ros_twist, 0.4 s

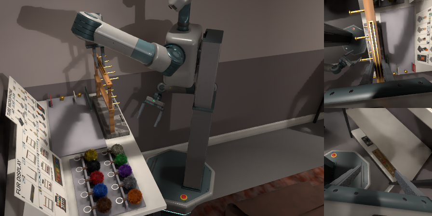R 261 -65 641, 24 55 -80, 96 -22 14, 128. L 488 134 1121, -4 -2 -100, 82 57 -4, 28. Base. Camera -170 1527 1828, 17 -82 -54, -97 -23 5

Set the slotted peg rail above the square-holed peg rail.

right_twist: {linear: {x: 0.000, y: 0.000, z: 0.000}, angular: {x: 0.00, y: 0.00, z: 0.00}}
right_gripper: {position: 0.128}
left_twist: {linear: {x: -0.005, y: -0.002, z: -0.022}, angular: {x: 0.04, y: -0.07, z: 0.00}}
left_gripper: {position: 0.000}
cmd_vel: {linear: {x: 0.000, y: 0.000}, angular: {z: 0.000}}
